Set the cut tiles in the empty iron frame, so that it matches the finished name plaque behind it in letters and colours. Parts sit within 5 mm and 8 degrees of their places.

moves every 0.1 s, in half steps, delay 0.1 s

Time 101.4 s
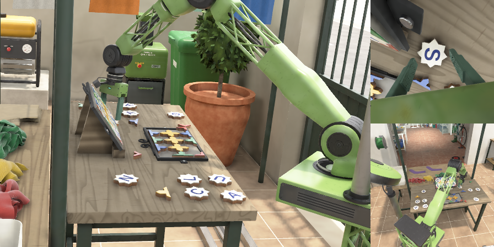C517 R439668796494599492421500561077e521531758

R499532499
R500522500501500501479
R500510500
R500504500
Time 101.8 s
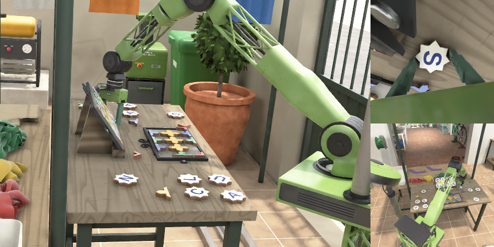C517 R439673796494599492421500561077e519534759

R500502500
hold
hold
hold
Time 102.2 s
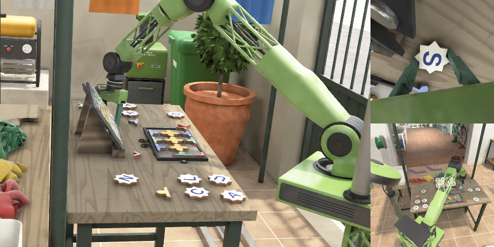C517 R439673796493599492421500561069e519534759

hold
R500482500
R501466501500498500500
R517460503501492499500
R534466506501482499500
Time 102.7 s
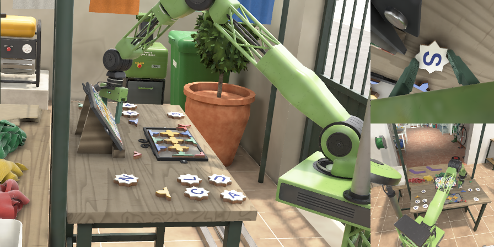C517 R440668796494599492420500560068e522530758

R556474507501472499500
R578480506501462499500
R593490499501456499500
R602494490501452499500
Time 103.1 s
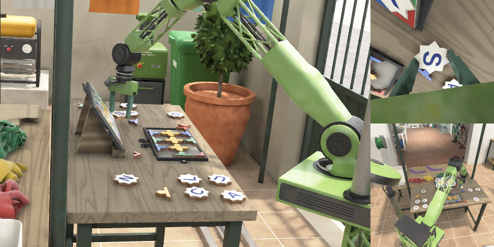C517 R451664797496600492410499543068e528523758

R601498475500450497500
R595498461500450497500
R586500445499450499500
R576500432499448499500
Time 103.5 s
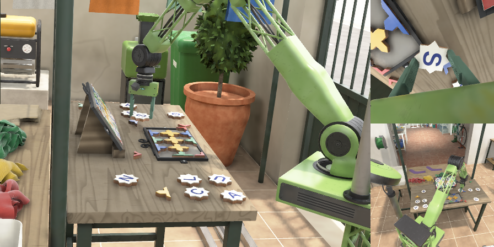C517 R473663792499600492400500506068e538513757

R565500421499448499500
R552500413499450499500
R540502414499454499500
R530504424497458497500
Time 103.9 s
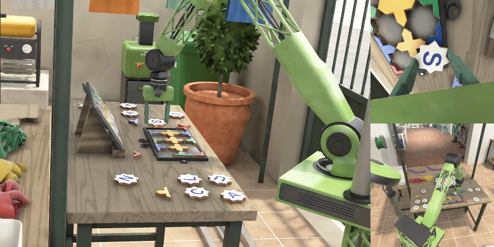C517 R489663773503600492407500463068e543504745

R521504441497468497500
R511504459499478499500
R505504479500488500500
R502502493
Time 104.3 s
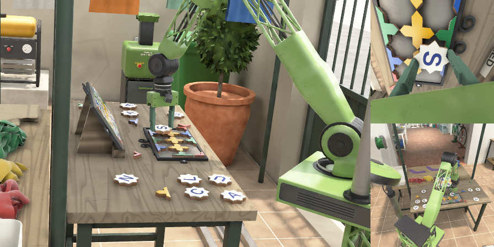C517 R492664762506600492417501445068e542502741

R500500497
hold
R500498500
hold
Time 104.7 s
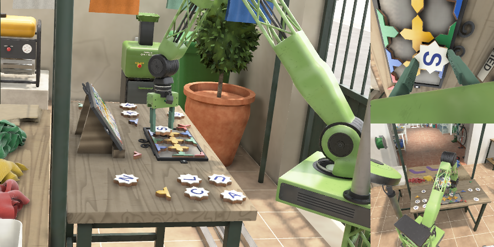C517 R493665761506600492418500443068e542502740

hold
R500500500
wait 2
R500506500499498501500
R500512500
R500516500
R500518500
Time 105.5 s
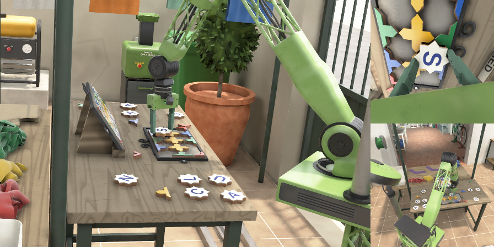C517 R493666761505600492418500443068e541503741

R500514500
R500510500
hold
hold
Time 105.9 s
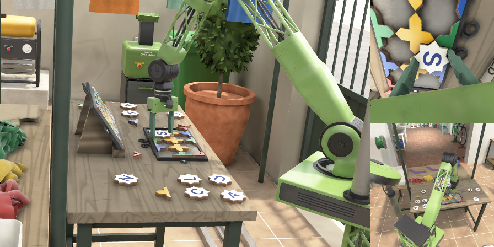C517 R493669761505600492418500443068e539505742

hold
R500500500500500500510
R500500500500500500506
hold
hold
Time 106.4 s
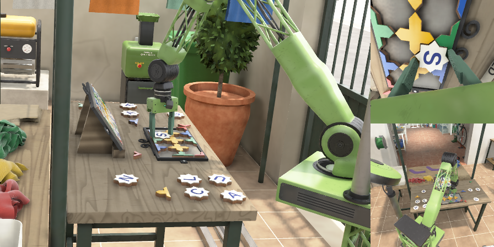C517 R493669761505600492418500443074e539505742

hold
hold
R500482500
R497468503
R486474514501506499500
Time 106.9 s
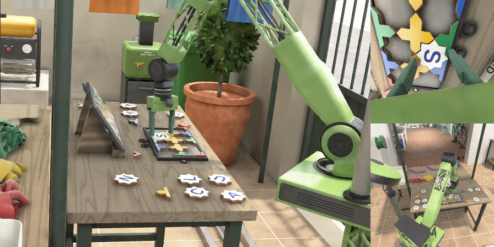C517 R492667761505600492418500443074e540504741

R468492531501512499500
R450502546501516499500
R438500557503522500460
R427502565503526500460
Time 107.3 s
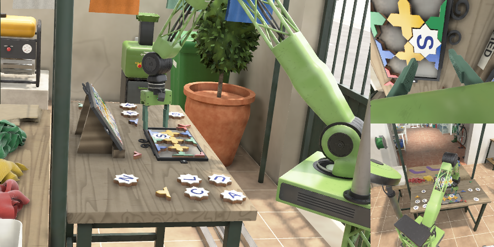C517 R484664769505600492413501451074e540505743

R425502569503528500460
R422502572504530499468
R422504572504530499500
R421504571504530501500
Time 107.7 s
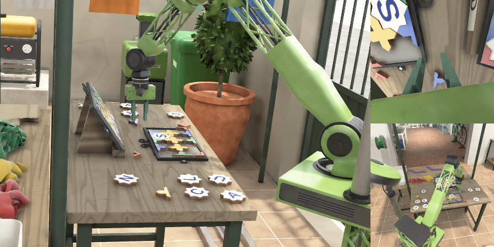C517 R465665786505600494403503474032e531517752

R421502571504530501500
R422502569504530501500
R424504571504530501500
R422504572504530501500
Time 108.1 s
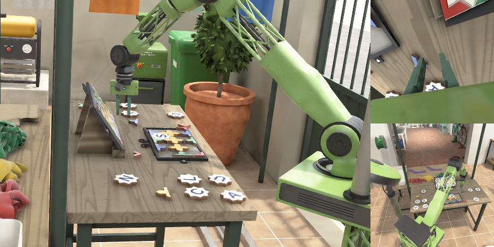C517 R450665800504600495400503494032e526526758

R422502572504530501500
R421504571504530501500
R421504571503530503500
R421504571503530503500
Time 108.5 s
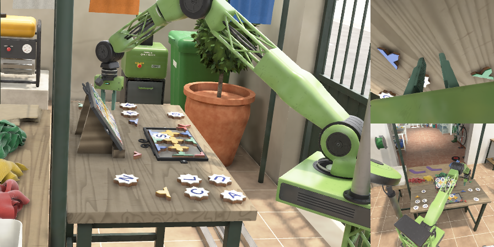C517 R433665816502600497402503518032e518541766

R424504571504530501500
R425506569504528501500
R428508567501528501500
R437508558501524501500
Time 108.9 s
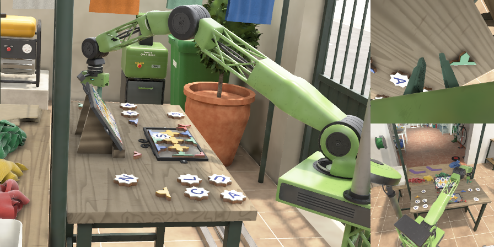C517 R416666831502600498408502539032e509561773

R443510550503522503500
R451510542503520503500
R463512533501514501500
R474510522501510501500
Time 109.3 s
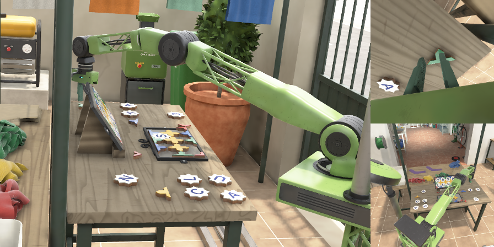C517 R405668842501600499416501554032e502587780

R486506511
hold
hold
hold
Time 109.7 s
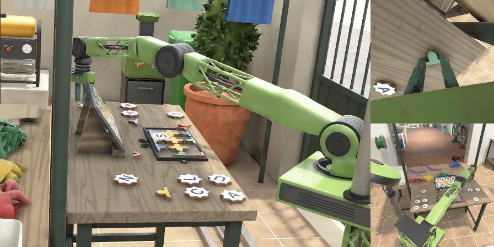C517 R402669844500600500417500556032e500599782

hold
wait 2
R500518500
R499536499
R499538499
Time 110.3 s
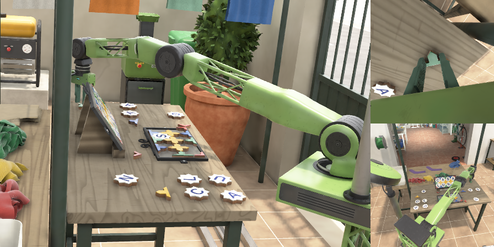C517 R402671844500600500417500556032e500599782

R500526500500500500478
R500512500
R500506500
hold
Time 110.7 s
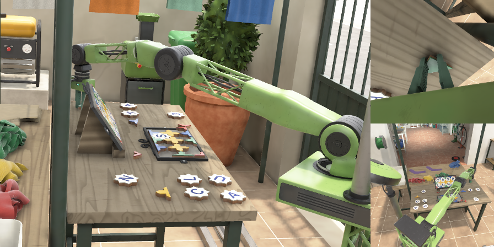C517 R402676844500600500417500556022e499601782

hold
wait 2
R500484500
R501466499
R509454494500496500500
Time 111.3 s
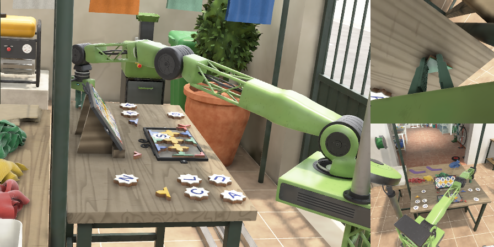C517 R402675844500600500417500556021e499601782

R520456489500492500500
R536458479500490500500
R547464471500488500500
R556474466500486500500
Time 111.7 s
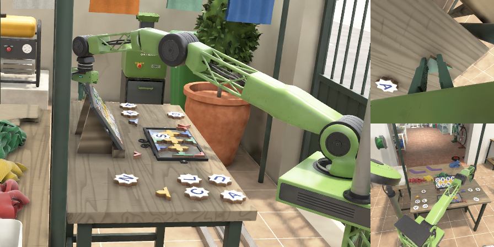C517 R407666841500600500415500552021e503584780

R567484460500484500500
R577490453499482499500
R584494449500480497500
R590500446500478497500
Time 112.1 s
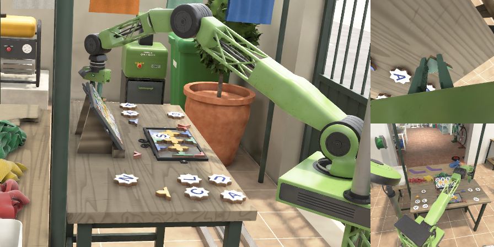C517 R423662831500600500408500539021e515551773

R594498442500478500500
R594498442500478500500
R593498444499478499500
R593498444499478499500
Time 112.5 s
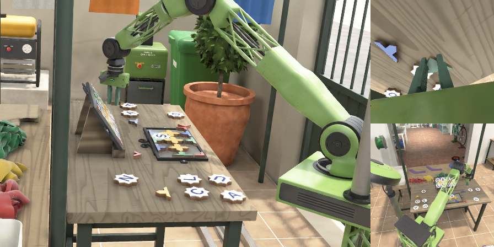C517 R441662820499600501403499525021e523535768

R594498445499478499500
R594498445499478499500
R593500444499478499500
R593498444500478497500
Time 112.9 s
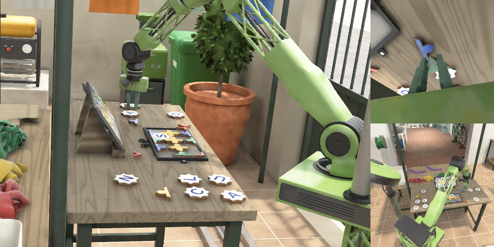C517 R462662808499600500400499508021e534520762

R593500444500478497500
R591502445499478499500
R586502451499480499500
R576502455500482500500
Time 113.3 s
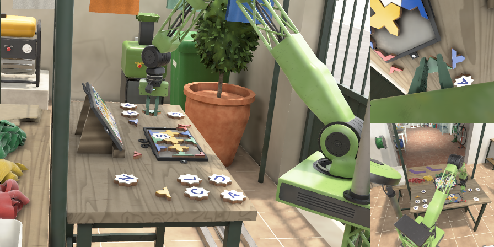C517 R483663795500600500400500491021e543508756

R557506464500484500500
R539504477499490499500
R520504489499494499500
R510502496
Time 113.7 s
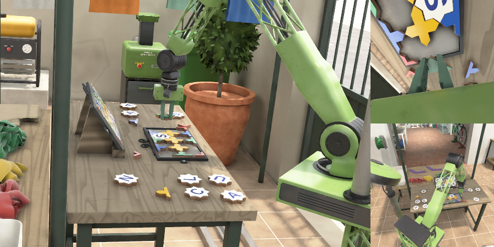C517 R497664787500600500402500480021e549503753

hold
hold
hold
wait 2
R500520500
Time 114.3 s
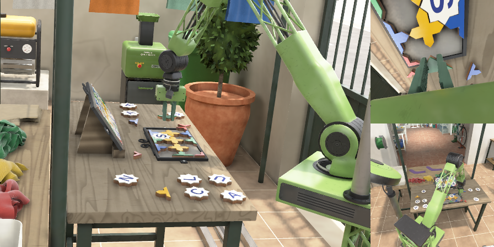C517 R497664786500600500402500479021e549502753

R500540500
R497548500500502500500
R500542500
R500530500
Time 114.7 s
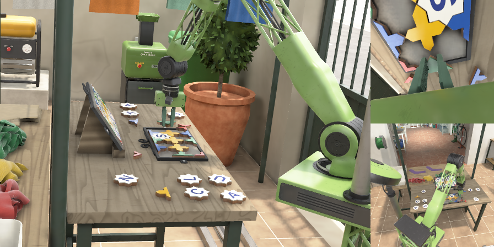C517 R497671786500600500402500479021e545507755

R500518500
hold
R500502500
hold
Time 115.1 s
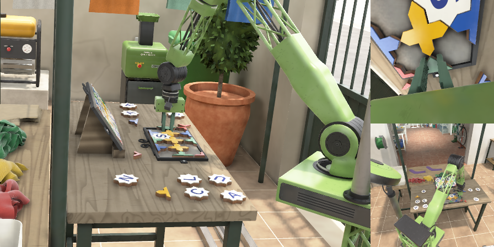C517 R497675786500600500402500480021e542509757

hold
R500500500500500500510
R500500500500500500509
hold
hold
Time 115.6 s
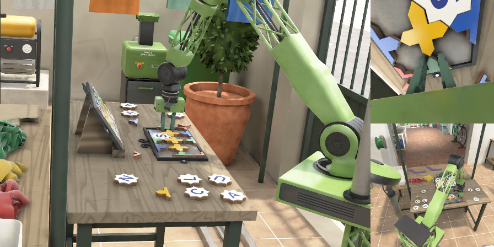C517 R497675786500600500402500480030e542510757

hold
hold
R500478500
R499458501
R493454515500506500500
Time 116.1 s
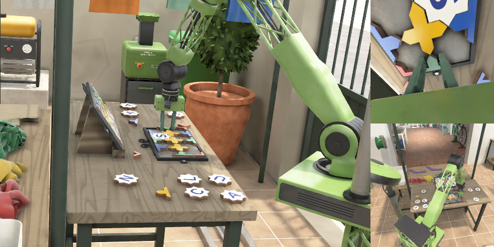C517 R497672786500600500402500480030e543508756

R481466532500514500500
R468478556500524500500
R458484571500530500540
R449494585500534500540
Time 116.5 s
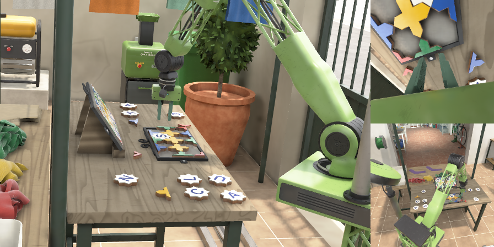C517 R492665796500600500400500493030e547506757

R445498592500538500540
R445500595500540500540
R443502594500540500500
R445500595501540501500
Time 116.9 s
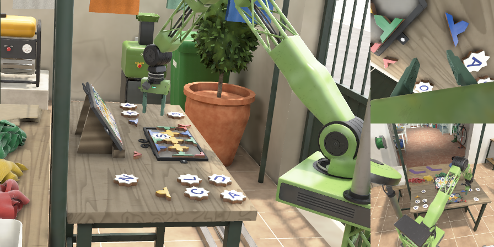C517 R478664818500600499403501526077e542518770

R445500595501540501500
R443502594501540501500
R445504595500540500500
R446502594500540500500
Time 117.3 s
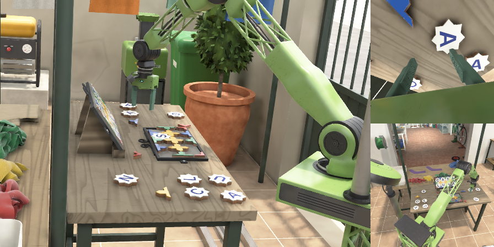C517 R468664837500600499414501551077e538527778

R445504592503540500500
R449506585503538500500
R456510576501534501500
R466510557501526501500
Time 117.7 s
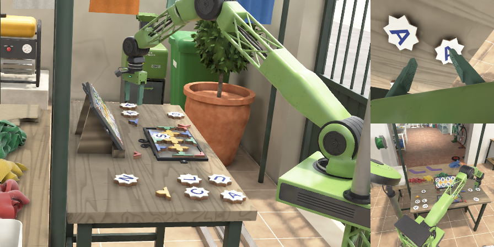C517 R455665858501600499435501576077e531547791

R477508536501516501500
R487506518501508501500
R494502508501504501500
hold
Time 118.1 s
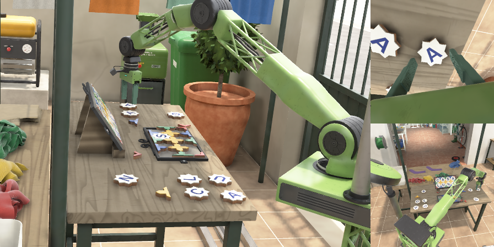C517 R452667863500600500441500581077e529553793

hold
hold
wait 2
R500516500
R500530500
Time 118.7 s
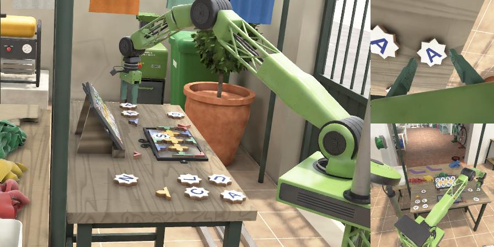C517 R452667863500600500442500581077e529553794

R500532500
R500522500500500500478
R500512500
hold
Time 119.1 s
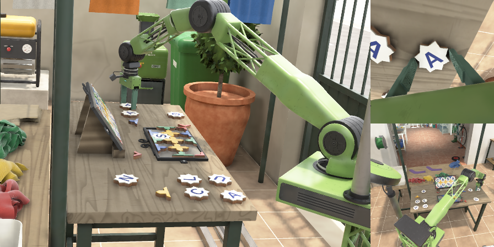C517 R452673863500600500442500581073e528556795

hold
hold
hold
R500482500
R500466497
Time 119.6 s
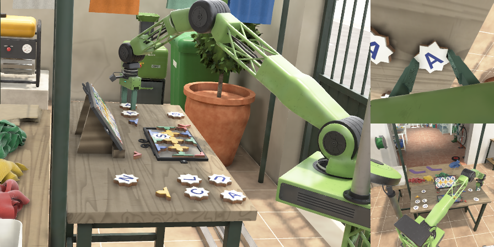C517 R452673863500600500442500581068e528557795

R509460486500504500500
R520466472500510500500
R535472453500514500500
R546480436500518500500
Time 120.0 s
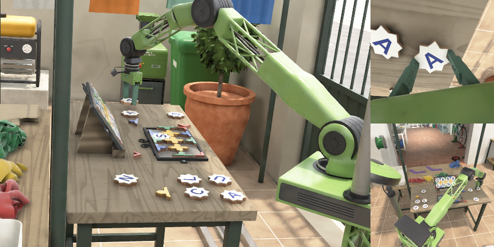C517 R454666860500600500445500583068e530549792

R554490423499522499500
R558494416499524499500
R559496415499524499500
R562498415499524499500
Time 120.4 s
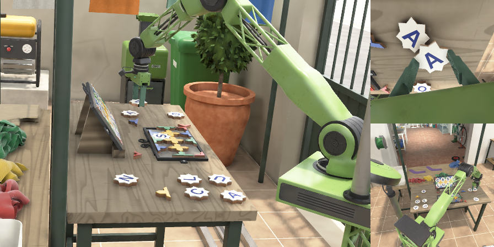C517 R465664844500600500459499591068e537533783

R562500415499524499500
R562498415499524499500
R559498415499524499500
R559500415500524500500
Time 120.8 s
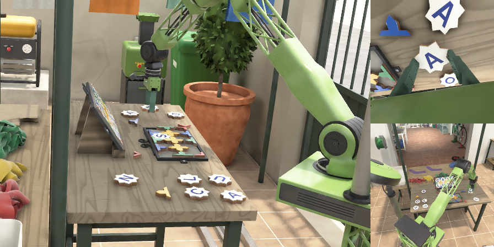C517 R479663825500600500476500597068e543519773

R561500416500524500500
R561498416499524499500
R559498415499524499500
R559500418499524499500
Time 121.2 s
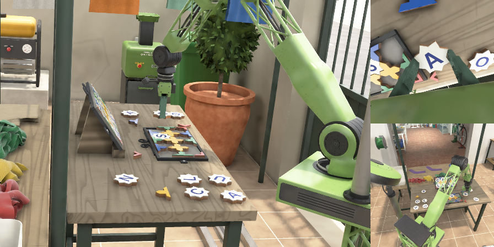C517 R492664807500600501495499600068e548509763

R557502423497524500500
R548504432497522500500
R536504448499516499500
R523504466500510500500
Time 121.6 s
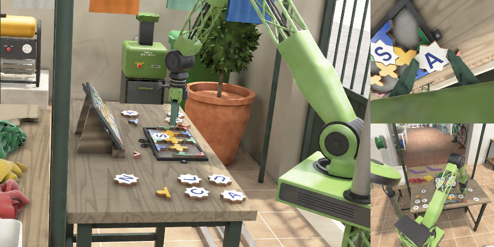C517 R504664790500600500513500599068e553501756

R512504483
R506502492499502499500
hold
hold
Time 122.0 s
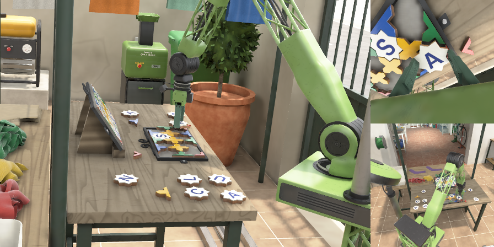C517 R508665785500600500518500598068e553500753

hold
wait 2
R501506501
R501512501
R500516500
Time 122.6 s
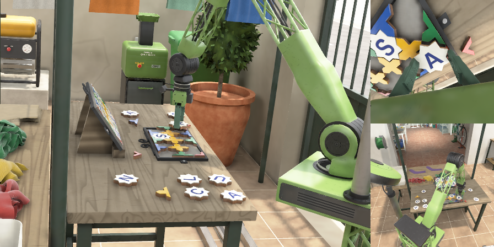C517 R508666785500600499518501598068e553500754

R500516500
R500514500501500501500
R500510500
hold
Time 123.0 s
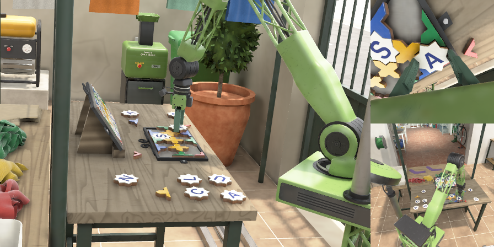C517 R508669785500600500518500598068e551503755

hold
hold
R500500500500500500510
R500500500500500500506
hold
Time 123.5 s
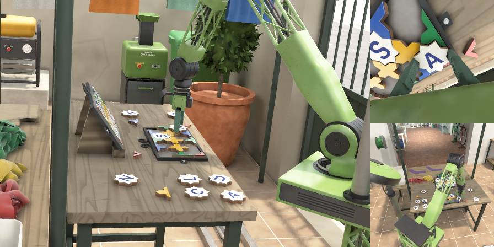C517 R508670785500600500518500598076e550503755

hold
hold
hold
R500482500
R500468503500502500500
